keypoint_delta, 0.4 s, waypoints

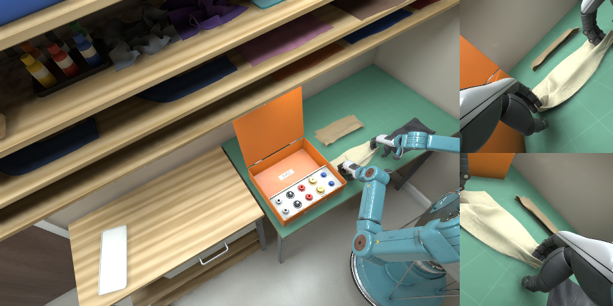R 552 1162 699, 0 100 0, -49 0 87, 42, tips 15 18 124, 21 75 126, 4 75 125. L 375 1155 578, -4 100 6, 49 7 -87, 23, tips 15 -28 124, 21 -66 125, 4 -65 125. Base. Camera 1178, -13 83 55, 99 16 0

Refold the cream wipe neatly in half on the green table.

R500503500503500494499501502t500500500i500501499m501501500 L499498499499499503503500495t500499500i500501500m500500500 B500500500
